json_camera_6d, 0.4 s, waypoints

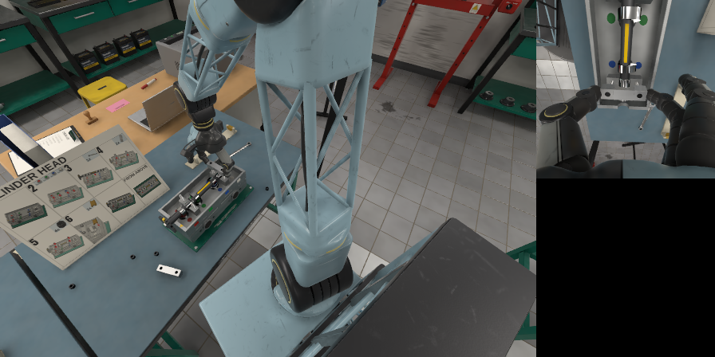R -185 -47 799, 0 62 79, -82 -45 36, 72, tips 0 -52 176, 30 95 176, 0 44 176, -30 97 176. Base. Camera 780, 0 -61 -79
{"arm": {"position": [-0.185, -0.047, 0.799], "rotation": [-0.575, 0.645, -0.503, -0.818, -0.452, 0.356], "gripper": 0.072, "thumb": [0.000, -0.052, 0.176], "index": [0.030, 0.095, 0.176], "middle": [0.000, 0.044, 0.176], "ring": [-0.030, 0.097, 0.176]}, "base": [0.000, 0.000, 0.000]}

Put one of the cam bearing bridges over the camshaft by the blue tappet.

{"arm": {"position": [-0.185, -0.041, 0.807], "rotation": [-0.575, 0.646, -0.503, -0.818, -0.451, 0.356], "gripper": 0.058, "thumb": [0.000, -0.039, 0.175], "index": [0.030, 0.095, 0.176], "middle": [0.000, 0.027, 0.173], "ring": [-0.030, 0.097, 0.176]}, "base": [0.000, 0.000, 0.000]}
